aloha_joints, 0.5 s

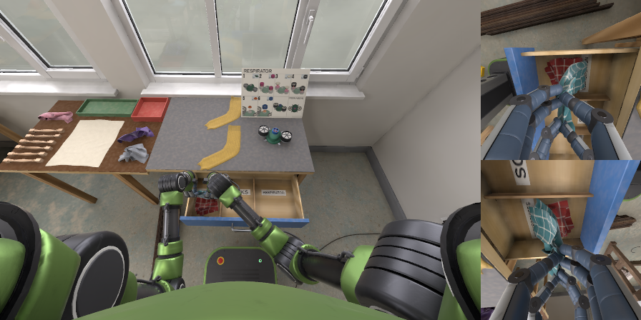R joints -46 5 97 -14 -61 -127, 422 161 799, -6 35 -93, -100 -7 4, 0, tips 0 -6 145, 12 7 147, -12 5 148. L joints 6 -14 119 12 -68 166, 426 229 801, -4 -5 -100, 99 -15 -4, 0, tips 0 6 145, 12 -6 146, -12 -3 147. Torso joints 609. Base. Head 0 57. Camera 102 1 1601, 54 0 -84, 0 -100 0
[0.101, -0.246, 2.069, 0.209, -1.190, 2.901, 0.00, 0.000, 0.006, 0.145, 0.012, -0.006, 0.146, -0.012, -0.003, 0.147, -0.809, 0.082, 1.689, -0.245, -1.070, -2.221, 0.00, 0.000, -0.006, 0.145, 0.012, 0.007, 0.147, -0.012, 0.005, 0.148, 0.609, 0.000, 0.000, 0.000, 0.002, 0.999]

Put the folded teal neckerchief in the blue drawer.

[0.096, -0.293, 2.051, 0.190, -1.169, 2.897, 0.00, 0.000, -0.021, 0.128, 0.012, 0.015, 0.135, -0.012, 0.020, 0.133, -0.843, 0.056, 1.664, -0.251, -1.064, -2.161, 0.00, 0.000, 0.007, 0.139, 0.012, -0.004, 0.142, -0.012, -0.008, 0.142, 0.609, 0.000, 0.000, 0.000, 0.002, 0.999]
